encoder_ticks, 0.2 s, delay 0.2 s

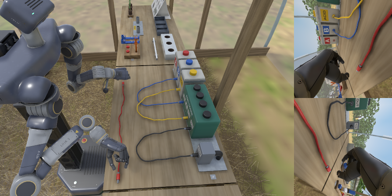R joints 101 51 -126 138 -20 -90 20, 346 -358 67, 9 -74 -67, 100 9 4, 21, tips 15 22 124, 15 72 125, 6 43 74, -10 40 66, -22 39 60. L joints -16 -9 -17 133 -57 -95 -8, 343 249 70, 4 73 -68, -100 5 -1, 21, tips 15 -21 125, 15 -72 125, 7 -44 74, -10 -40 66, -21 -39 59. Torso joints 559. Base. Camera 448 -692 845, 4 69 -72, 100 -5 0
3197,2631,611,3617,1826,1026,2272,21,15,22,124,15,72,125,6,43,74,-10,40,66,-22,39,60,1864,1941,1860,3564,1404,969,1955,21,15,-21,125,15,-72,125,7,-44,74,-10,-40,66,-21,-39,59,559,0,0,2048

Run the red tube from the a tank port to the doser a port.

3160,2653,625,3594,1864,979,2330,21,15,22,124,15,72,125,6,43,74,-10,40,66,-21,39,60,1863,1932,1852,3536,1376,946,2012,21,15,-21,124,15,-72,125,7,-44,73,-10,-40,66,-22,-40,58,559,0,0,2048
